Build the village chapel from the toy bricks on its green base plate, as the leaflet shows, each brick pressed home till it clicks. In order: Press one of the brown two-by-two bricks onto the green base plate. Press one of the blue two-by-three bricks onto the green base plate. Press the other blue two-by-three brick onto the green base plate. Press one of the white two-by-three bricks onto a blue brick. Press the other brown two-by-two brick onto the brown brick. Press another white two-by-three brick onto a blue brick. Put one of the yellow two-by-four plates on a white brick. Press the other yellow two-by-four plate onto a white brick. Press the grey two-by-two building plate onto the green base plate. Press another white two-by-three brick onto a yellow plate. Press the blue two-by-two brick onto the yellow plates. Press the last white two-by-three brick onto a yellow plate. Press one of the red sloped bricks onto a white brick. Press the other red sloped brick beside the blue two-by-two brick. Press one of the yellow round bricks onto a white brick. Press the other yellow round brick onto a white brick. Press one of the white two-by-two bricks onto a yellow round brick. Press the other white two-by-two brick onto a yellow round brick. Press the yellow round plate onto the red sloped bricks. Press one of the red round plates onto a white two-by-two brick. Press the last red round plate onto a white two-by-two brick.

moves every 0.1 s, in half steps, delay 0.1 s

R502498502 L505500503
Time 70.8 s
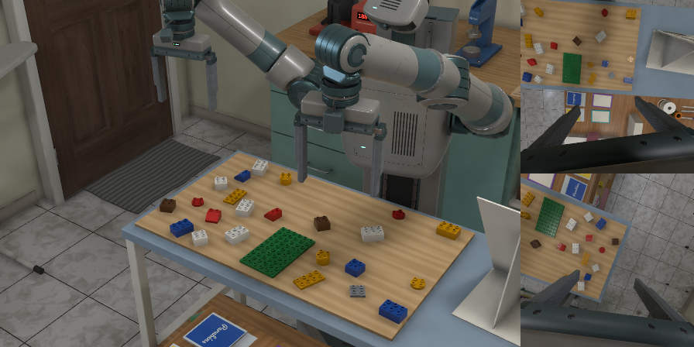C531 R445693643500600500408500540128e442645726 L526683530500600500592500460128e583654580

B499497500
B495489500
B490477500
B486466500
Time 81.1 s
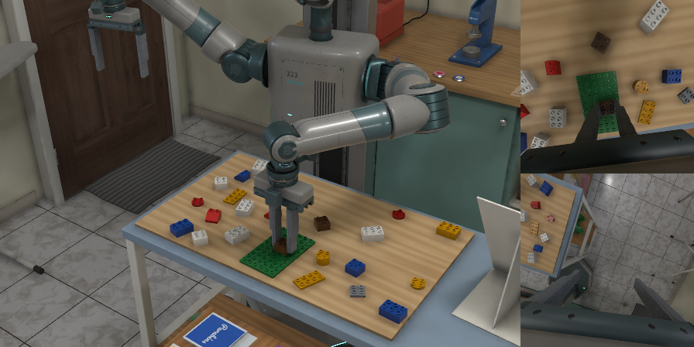C531 R397693695500600500409500540128e394646778 L501750573500600500578499437030e581680604

L504506499
L506502499
L507502503
L505500505
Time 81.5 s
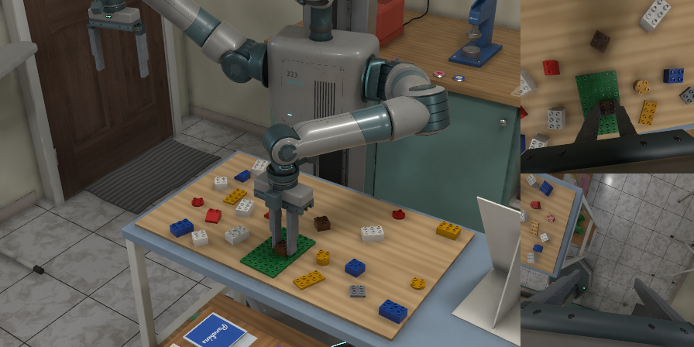C531 R397693695500600500409500540128e394645778 L501751573500600500578500437030e581681604

L501500506
L497500505
L496500501
L499502496
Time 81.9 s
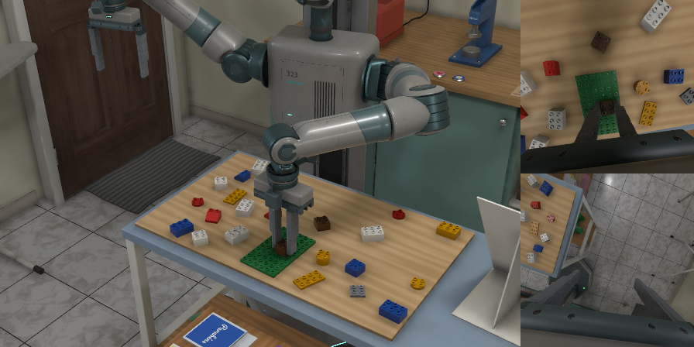C531 R397693695500600500409500540128e394645778 L501751573501600499578499437030e581681604

L503502495
L508502497
L506506499
L504512501
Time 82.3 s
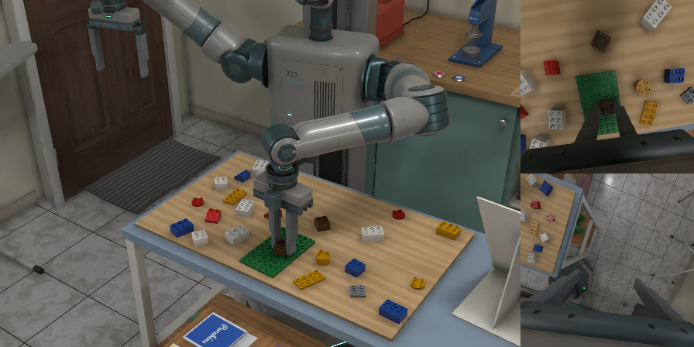C531 R397693695500600500409500540128e394645778 L501751573500600500578500437030e580681604

L504518501500500500500
L504524501
L504524501
hold
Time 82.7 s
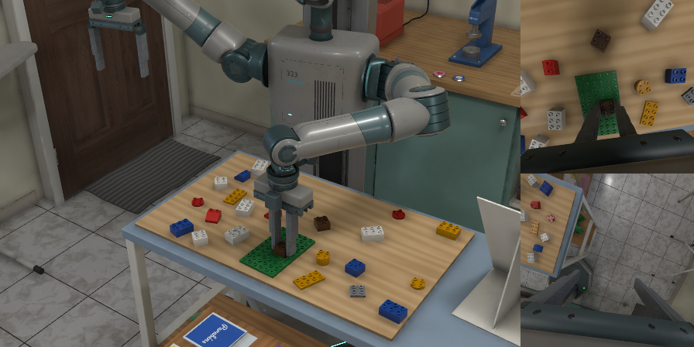C531 R397693695500600500409500540128e394645777 L501752573500600499578500437030e581682604

hold
L504510501
L504502501500500500520
L504500501
hold
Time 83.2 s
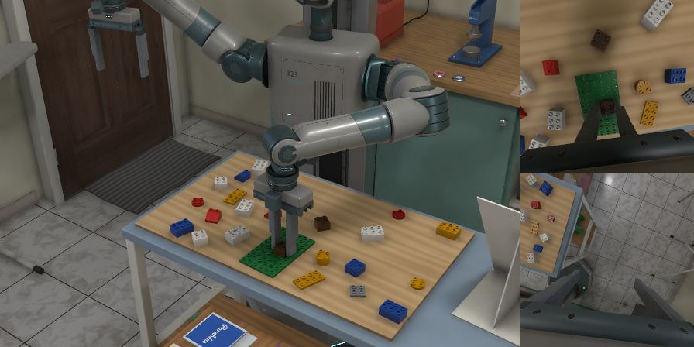C531 R397693695500600500409500540128e394645777 L501752573500600500578500437032e581682604

hold
L504492501
L502464500e493478507
L507438495500496500500
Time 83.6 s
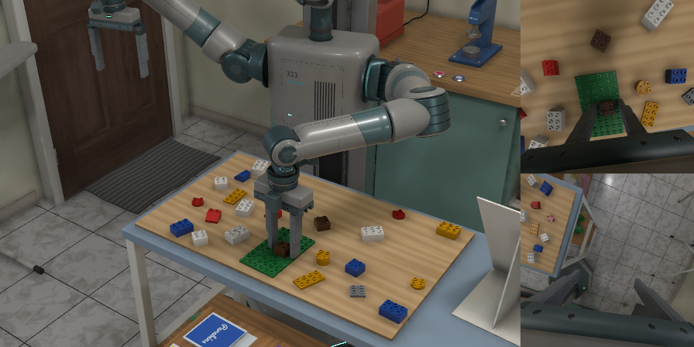C531 R397693695500600500409500540128e394646778 L501752573500600500578500437050e581682604

L534438471500476500500
L564460442500452500500
L587484420500436500500
L592494414500432500500
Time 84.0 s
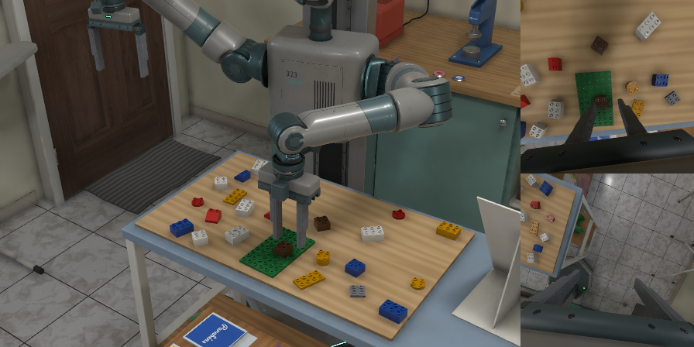C531 R397693695500600500409500540128e394646778 L504744570500600499583499444050e583677605

L594498413500430500500
L593498415500430500500e522506499
L593500415500430500500
L593502415498430500500
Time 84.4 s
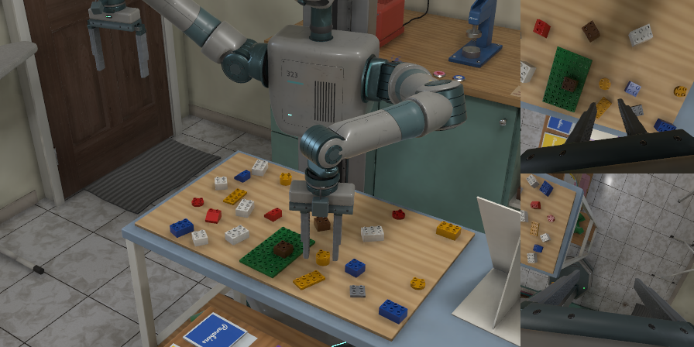C531 R397693695500600500409500540128e394646778 L523743552500600500599500489050e590678605

L593504415498430500500
L592506414498430500500
L592510414500430500500
L589514418500432498500
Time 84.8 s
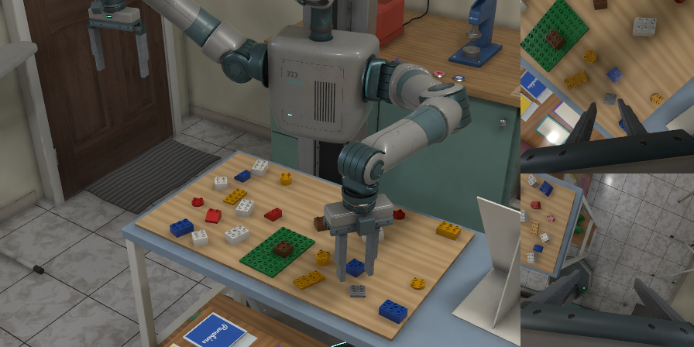C531 R397693695500600500409500540128e394646778 L539743537499600500594501533050e592681604

L577516430498432498500
L559516447498436498500
L536510470498454498500
hold
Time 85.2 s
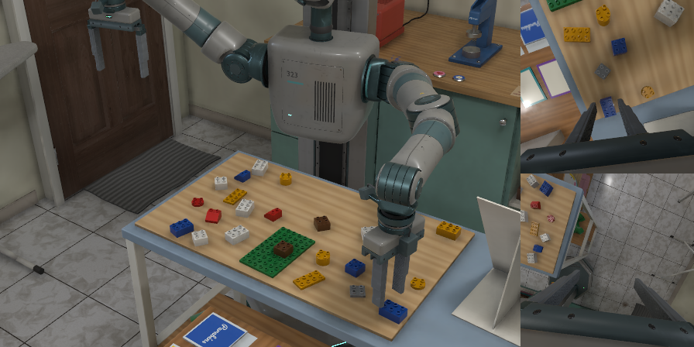C531 R397693695500600500409500540128e394646778 L553746523499600501572500569050e584687602

hold
hold
hold
hold
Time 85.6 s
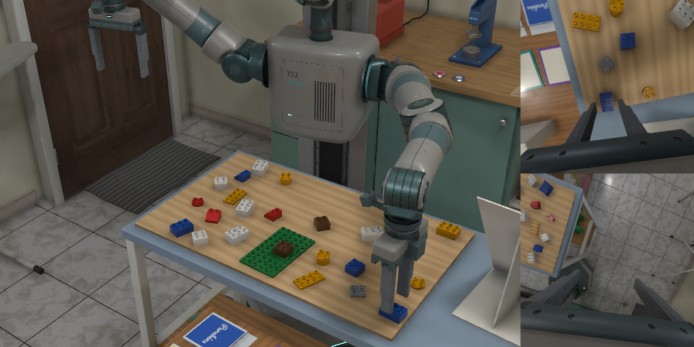C531 R397693695500600500409500540128e394646778 L555747521500600500565500576050e582688602

L501500504
hold
L501500504
L501500504
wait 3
L501516506
L501530506500498500500
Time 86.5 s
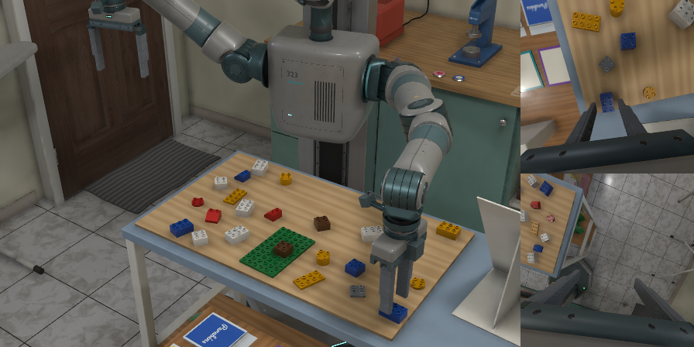C531 R397693695500600500409500540128e394646778 L555747521500600500565500576050e582689602

L501536506
L503528504
L503516504
hold
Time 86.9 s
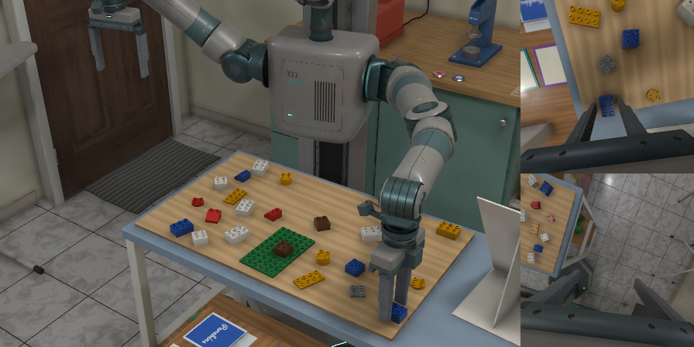C531 R397693695500600500409500540128e394646778 L554753522500600500564500577050e584691601

L501502504
hold
L501500504500500500468
hold
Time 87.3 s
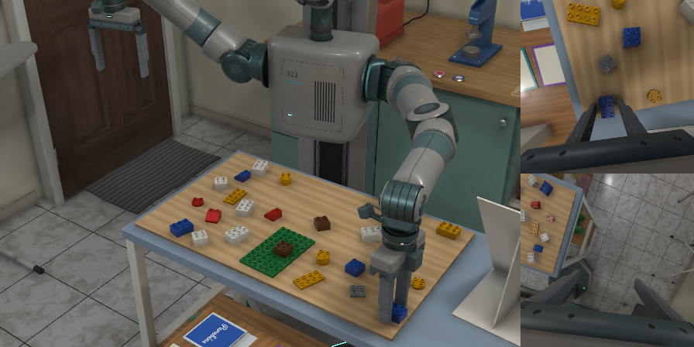C531 R397693695500600500409500540128e394646778 L554754522500600500564500577050e585691601

L503498504
hold
hold
hold
L501482504
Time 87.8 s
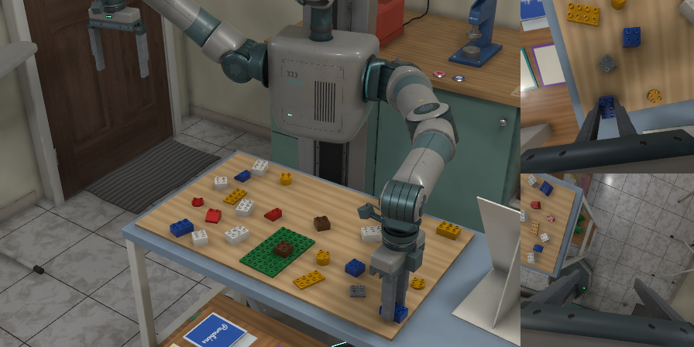C531 R397693695500600500409500540128e394646778 L554754522500600500564500577030e585691601

L497468507500496500500
L471458524500478500500
L444460543500454500500
L424466560500440500500e510456511
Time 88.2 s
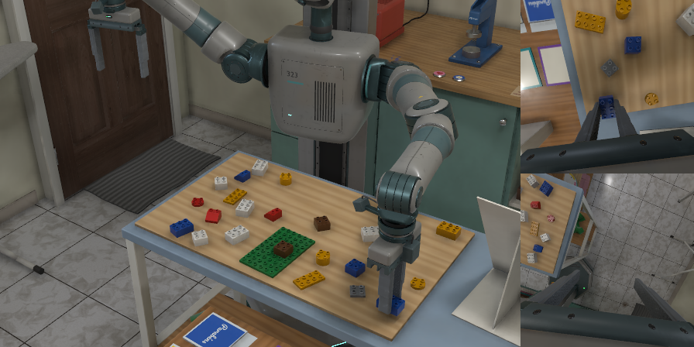C531 R397693695500600500409500540128e394646778 L551749524500600500558500582030e584689602

L417474565500434502500
L415484565500434502500
L413488566500434502500
L413490566500434502500
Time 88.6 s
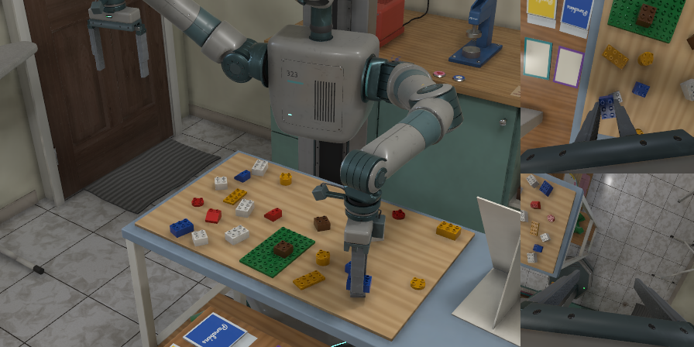C531 R397693695500600500409500540128e394645778 L538745533500600500526500597030e587681604

L413492566500432502500
L413494566500432502500
L413494566502432500500e451476513
L413496566502434500500
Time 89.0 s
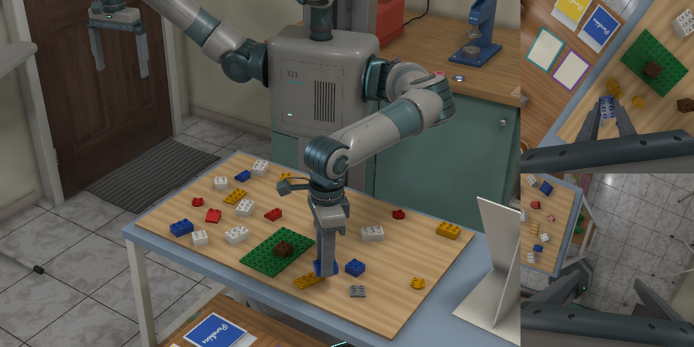C531 R397693695500600500409500540128e394645778 L520744546500600499479501598030e583676605

L412498564500434500500
L415500565500434502500
L416502563500434502500
L429502553500444502500
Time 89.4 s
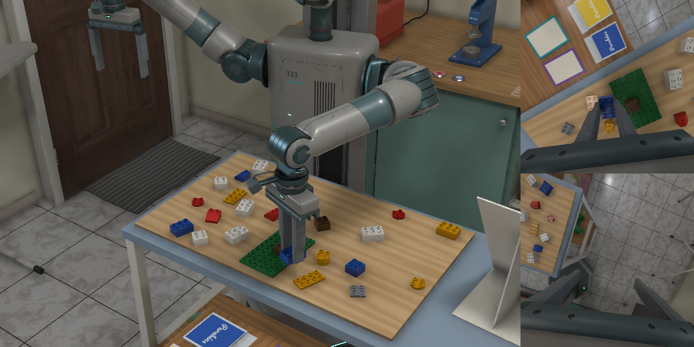C531 R397693695500600500409500540128e394645778 L503744558500600500441500581030e574672608

L444504543500456500500
L467504525500474500500
L488502512500488502500
hold
